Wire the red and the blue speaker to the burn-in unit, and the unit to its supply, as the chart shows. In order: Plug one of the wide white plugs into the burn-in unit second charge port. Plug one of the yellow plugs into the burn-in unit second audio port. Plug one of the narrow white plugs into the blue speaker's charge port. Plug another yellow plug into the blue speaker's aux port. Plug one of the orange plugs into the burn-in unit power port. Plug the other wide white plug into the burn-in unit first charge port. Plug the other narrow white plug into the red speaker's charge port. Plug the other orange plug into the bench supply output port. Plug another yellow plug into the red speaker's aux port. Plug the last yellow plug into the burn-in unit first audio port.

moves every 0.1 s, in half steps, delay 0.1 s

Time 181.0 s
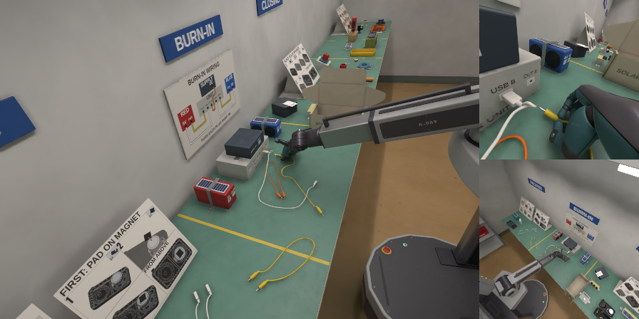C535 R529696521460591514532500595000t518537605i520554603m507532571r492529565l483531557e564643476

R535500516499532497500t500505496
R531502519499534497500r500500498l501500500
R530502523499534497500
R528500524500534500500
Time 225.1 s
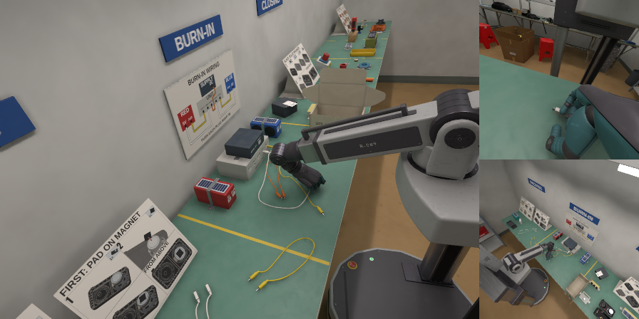C535 R553692465515591540583510446007t518529604i518566605m506536587r492532579l482532570e540636447

R506506496
R505508498i499504502
hold
R502506501i498506504
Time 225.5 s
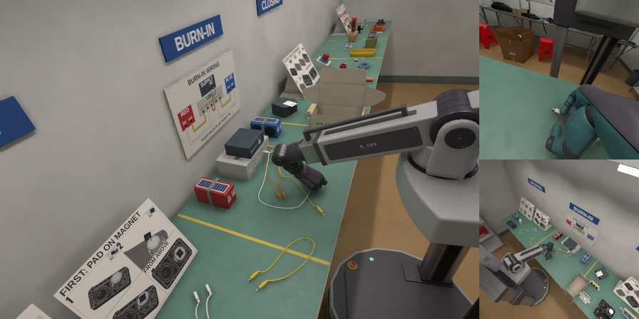C535 R554693465515591539583510446006t518529604i518563602m506536587r492532579l482532570e541636446

Ri498507505
R500506500i498509505
hold
Ri498511505
Ri497512506
R499504504i497513506
R496500505
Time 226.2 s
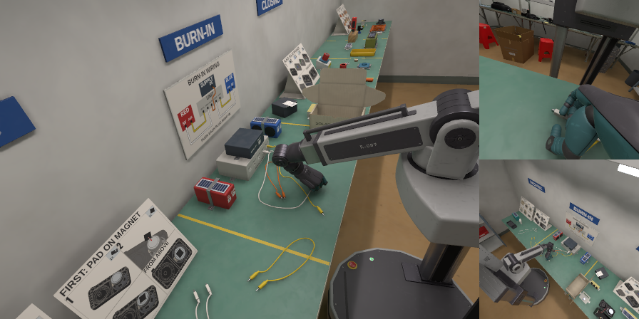C535 R554693464515591539583509446006t518529604i518563603m506536587r492532579l482532570e541636446

R494498504i497514506
R497498503
R502500501
R505502498
